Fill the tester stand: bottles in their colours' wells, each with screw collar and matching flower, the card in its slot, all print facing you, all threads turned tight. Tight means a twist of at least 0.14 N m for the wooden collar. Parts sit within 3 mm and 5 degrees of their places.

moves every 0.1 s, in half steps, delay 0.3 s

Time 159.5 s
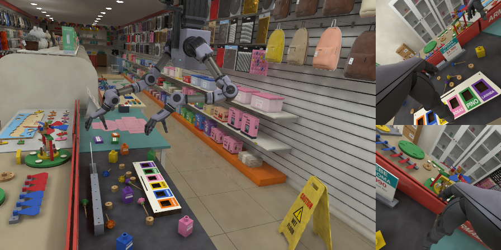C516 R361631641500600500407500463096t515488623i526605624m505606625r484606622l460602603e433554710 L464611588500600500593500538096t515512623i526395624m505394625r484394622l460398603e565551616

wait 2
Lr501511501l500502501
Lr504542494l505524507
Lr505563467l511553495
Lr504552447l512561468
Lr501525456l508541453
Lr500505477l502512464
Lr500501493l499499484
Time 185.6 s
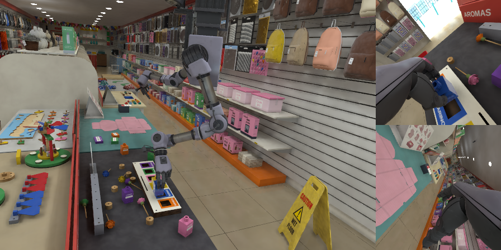C516 R417601807541582540450484585096t515488623i526605624m505606625r484606622l460602603e483552730 L477658527500600499467500595039t515480624i523426625m505426625r488457556l472460551e545581553

L502504500
L500502500
hold
hold
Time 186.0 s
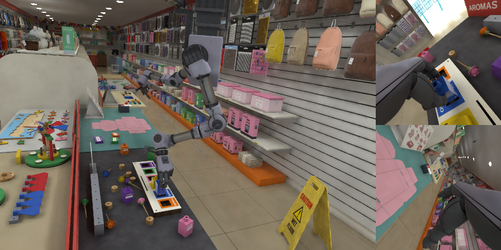C516 R417601807541582540450484585096t515488623i526605624m505606625r484606622l460602603e483552730 L478660531500600500463500593039t515480624i523426625m505426625r488457556l472460551e545582560

hold
L502500500
L503504503500500502500
L505508505499500504500
L503510503
L502510500
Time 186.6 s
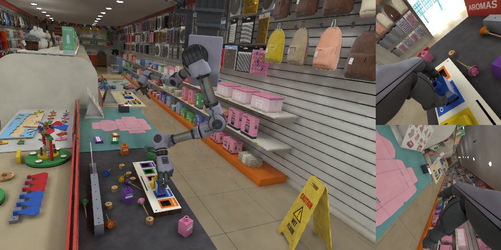C516 R417601807541582540450484585096t515488623i526605624m505606625r484606622l460602603e483552730 L478660532500600500463500593039t515480624i523426625m505426625r488457556l472460551e545582560

L498508500
L500510500
L500512500
L500510500
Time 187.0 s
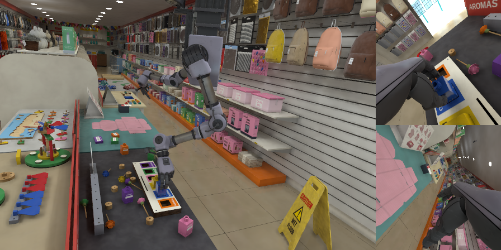C516 R417601807541582540450484585096t515488623i526605624m505606625r484606622l460602603e483552730 L479663532498600500463500593039t515480624i523426625m505426625r488457556l472460551e545582561

L500510500
L500510500
L500510500
L500508500
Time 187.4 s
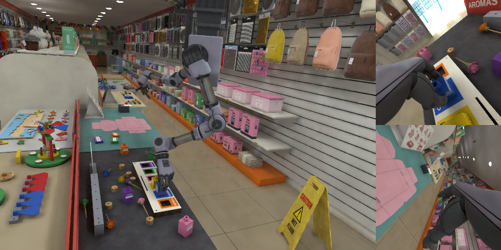C516 R417601807541582540450484585096t515488623i526605624m505606625r484606622l460602603e483552730 L479665532498600500463500593039t515480624i523426625m505426625r488457556l472460551e544582561

hold
hold
Lt503481496m500509498
L500500500t501491498i500504499m500504499
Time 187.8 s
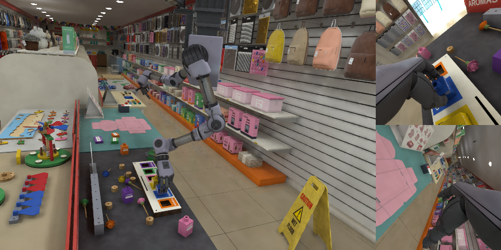C516 R417601807541582540450484585096t515488623i526605624m505606625r484606622l460602603e483552730 L479667532498600500463500593039t515480624i523426625m505426625r488457556l472460551e543583561

L498502500t499500500i500499500m500501500
Lt499501500m500499500
L500496500
L500480500t500501500i500499500m500499500
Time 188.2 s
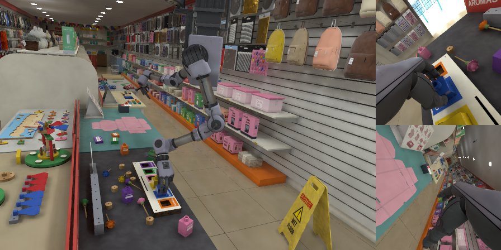C516 R417601807541582540450484585096t515488623i526605624m505606625r484606622l460602603e483552730 L479667532498600500463500593039t516480624i523426625m505426625r488457556l472460551e543583561

L496464499500506500500i500498500m500498500
L475450494500524500500t500505500i501495500m500494500r500500501l500500501
L453446488500546500500t500508500i501492500m500492500r500501505l500501504
L422460480500574500500t500511500i501490500m500490500r500503506
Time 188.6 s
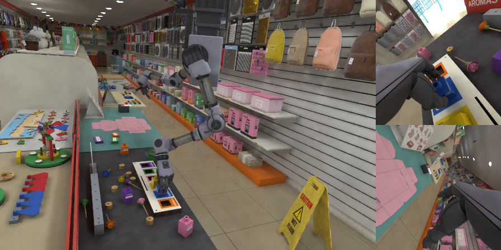C516 R417601807541582540450484585096t515488623i526605624m505606625r484606622l460602603e483552730 L479666532498600500463499593043t515482624i523424625m505424625r488457556l472460551e544582561

L401476477499594498500t500511500i501489500m500489500r500503507l500501504
L389484474498606500500t500510500i501491500m500491500r500501505l500501504
L391490475498606500500r500500504l500501504
L403494476500596500500l500501504
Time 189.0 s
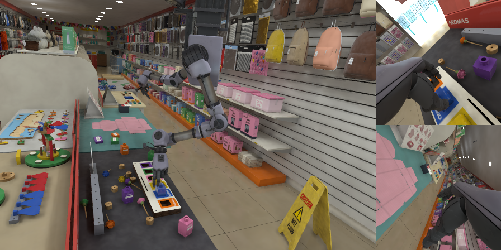C516 R417601807541582540450484585096t515488623i526605624m505606625r484606622l460602603e483552730 L469656530498600501495499600058t515489624i524416626m505416625r488459560l472461554e546581558

L415500479500584502500
L442508485500556502500
L467514492500530500500
L488512497502512500500
